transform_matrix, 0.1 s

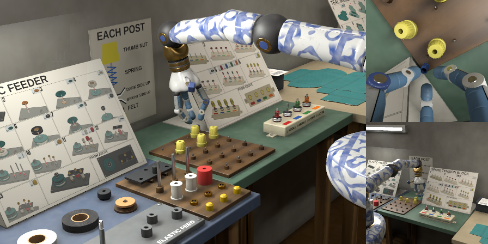R 663 -145 58, -18 -13 -98, 96 18 -20, 22, tips 0 -19 147, 16 10 147, -17 9 147. Base. Camera -34 1266 582, 44 -84 -32, -89 -45 -4
matrix: -0.198 0.964 -0.178 0.663 0.976 0.177 -0.126 -0.145 -0.090 -0.198 -0.976 0.058; gripper: 0.022; thumb: 0.000 -0.019 0.147; index: 0.016 0.010 0.147; middle: -0.017 0.009 0.147
base: 0.000 0.000 0.000

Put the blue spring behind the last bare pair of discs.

matrix: -0.198 0.964 -0.176 0.664 0.976 0.177 -0.127 -0.145 -0.091 -0.197 -0.976 0.057; gripper: 0.023; thumb: 0.000 -0.020 0.147; index: 0.017 0.010 0.147; middle: -0.017 0.010 0.147
